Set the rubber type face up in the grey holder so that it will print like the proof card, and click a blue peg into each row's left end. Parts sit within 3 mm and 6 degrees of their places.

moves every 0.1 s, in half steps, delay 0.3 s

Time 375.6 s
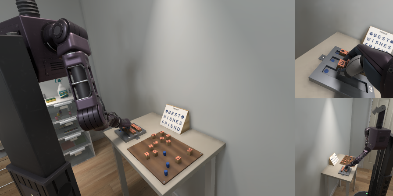C518 R449619458487590541582486556010t513523604i513554606m506537553r491536547l482535542e443553367

Rt500499500i500504500m500500505r500499503
Rm500500505r500498506l501499505
R499498503499500498500t500501500m500500505r500499503l500499502
R500494504488500500500i500499499l500500501
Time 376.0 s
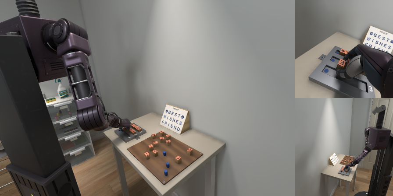C518 R449619458487590541582486556018t512518604i513560606m506537555r491535548l481534544e443553367

R499490505478498501500m500500503r500500502l500500501
R498490508471498503500
R497492506471496503500
R498494504480498502500r500500502l501500501
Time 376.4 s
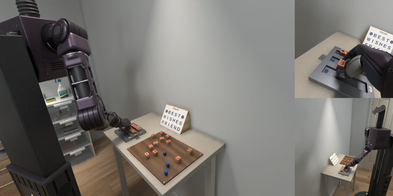C518 R449618459487592537582489556017t513519604i513560605m506537561r491534552l481533547e445553369

hold
Rl500500501
Rl500500501
Rt500504500i500497500
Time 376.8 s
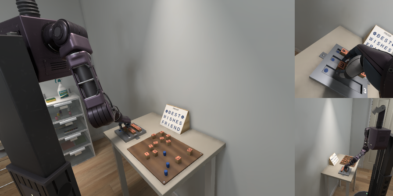C518 R449617459485597521581500558017t513519604i513560605m506537562r491534555l482533549e449554372

R499502503
R499504503500502500500t500504500
R498502501t500504500i500497500
hold
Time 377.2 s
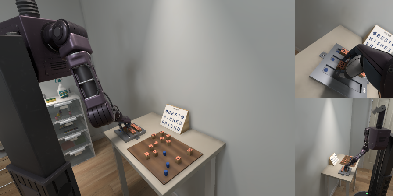C518 R449617459485597521581500558013t513522604i513558605m506537562r491534555l482533550e449554372

Rt500503500i500499500
Ri500498499
Rt501507498i501493498m500500498r500500498l501500499
Rt501510497i502489497m500500497l501500498
